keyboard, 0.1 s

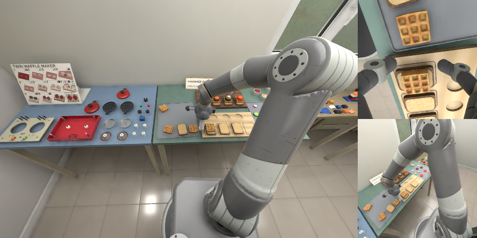R 140 697 504, 1 100 3, 15 -3 99, 63, tips 0 -44 169, 30 118 163, 0 42 172, -30 124 157. Base. Camera 778, 0 79 61, 100 0 0

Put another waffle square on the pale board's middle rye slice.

> a13 f7 w1 q4 x1 index 0 2 -1
